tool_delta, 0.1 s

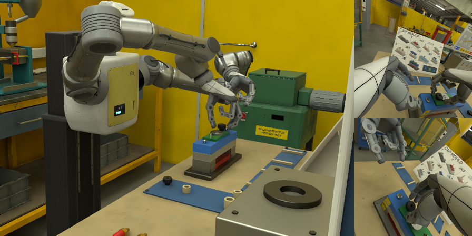R 155 353 1349, 0 100 0, 100 0 -2, 34, tips 14 25 134, 25 76 135, 7 76 135, -11 43 71. L 215 304 1466, -35 58 -74, -91 0 42, 30, tips 13 -18 134, 16 -83 135, 7 -47 80, -11 -43 71. Base. Camera 484, 1 24 97, 100 -3 0

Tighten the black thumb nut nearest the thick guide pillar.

R501500500500500500499t500500500i500501500m500500500r500500500 L500500500500500500501t500501500m500499500r500500500 B500500500
